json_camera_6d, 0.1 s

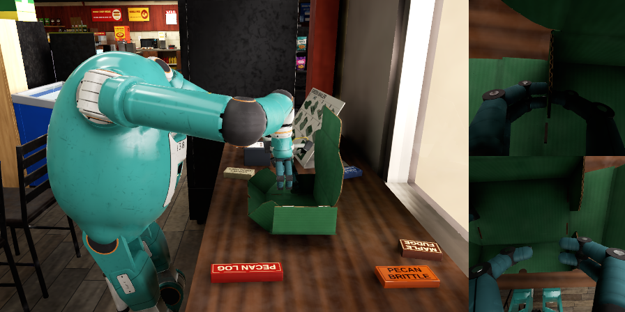R 137 84 1035, 7 95 31, -3 31 -95, 35, tips 0 -28 129, 12 24 131, -12 23 130. L 213 107 1241, 43 85 28, -2 32 -95, 0, tips 0 9 129, 12 -6 129, -12 -5 131. Base. Camera 527, -1 -95 -32
{"right": {"position": [0.137, 0.084, 1.035], "rotation": [0.997, -0.062, -0.049, -0.027, 0.310, -0.950], "gripper": 0.035, "thumb": [0.000, -0.028, 0.129], "index": [0.012, 0.024, 0.131], "middle": [-0.012, 0.023, 0.130]}, "left": {"position": [0.213, 0.107, 1.241], "rotation": [0.900, -0.406, -0.156, -0.018, 0.322, -0.946], "gripper": 0.000, "thumb": [0.000, 0.009, 0.129], "index": [0.012, -0.006, 0.129], "middle": [-0.012, -0.005, 0.131]}, "base": [0.000, 0.000, 0.000]}

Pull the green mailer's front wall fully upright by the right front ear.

{"right": {"position": [0.122, 0.093, 1.013], "rotation": [0.992, -0.110, -0.065, -0.028, 0.309, -0.951], "gripper": 0.033, "thumb": [0.000, -0.024, 0.129], "index": [0.012, 0.024, 0.131], "middle": [-0.012, 0.024, 0.131]}, "left": {"position": [0.212, 0.113, 1.243], "rotation": [0.906, -0.394, -0.155, -0.021, 0.324, -0.946], "gripper": 0.000, "thumb": [0.000, -0.008, 0.115], "index": [0.012, 0.010, 0.121], "middle": [-0.012, 0.013, 0.116]}, "base": [0.000, 0.000, 0.000]}
